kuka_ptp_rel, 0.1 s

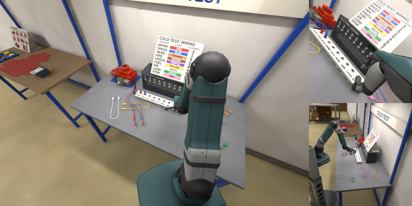R joints 18 31 133 -33 6, 539 -140 155, 23 -1 -97, 90 -39 21, 13, tips 18 27 107, 17 67 107, 7 43 74. Torso joints 747. Base. Head -15 49. Camera 15 153 856, 64 -17 -75, -26 -97 0

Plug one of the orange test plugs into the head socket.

PTP_REL {A1 1.45, A2 -1.65, A3 1.18, A4 2.43, A5 -5.13}
GRIP(13.3)
